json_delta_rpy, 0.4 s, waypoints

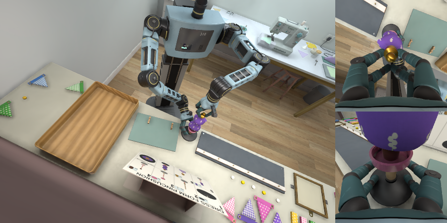R 513 12 41, 92 20 -34, 22 -98 0, 59, tips 19 -38 131, 19 38 131, -19 37 131, -19 -38 131. L 496 13 266, 0 0 -100, -8 -100 0, 20, tips 19 18 130, 19 -19 131, -19 -6 126, -19 4 126. Base. Camera 865 -350 937, -49 21 -85, 14 98 16

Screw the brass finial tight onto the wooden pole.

{"right": {"position": {"x": -0.6, "y": -1.4, "z": -9.7}, "rotation": {"roll": -0.4, "pitch": 0.9, "yaw": 0.1}, "thumb": {"thumb_x": 0.0, "thumb_y": -0.1, "thumb_z": 0.0}, "index": {"index_x": 0.0, "index_y": 0.3, "index_z": 0.0}, "middle": {"middle_x": 0.0, "middle_y": -8.1, "middle_z": -0.2}, "ring": {"ring_x": 0.0, "ring_y": 9.3, "ring_z": -0.8}}, "left": {"position": {"x": 3.1, "y": 6.4, "z": 0.5}, "rotation": {"roll": 0.0, "pitch": 0.1, "yaw": -18.2}, "grip": 0.05, "thumb": {"thumb_x": -0.8, "thumb_y": -21.2, "thumb_z": -9.4}, "index": {"index_x": 0.0, "index_y": 33.4, "index_z": -18.0}, "middle": {"middle_x": 0.0, "middle_y": 18.8, "middle_z": -11.1}, "ring": {"ring_x": 0.0, "ring_y": -18.9, "ring_z": -11.9}}, "base": {"forward": -0.1, "left": -0.1, "turn_left": 0.0}}
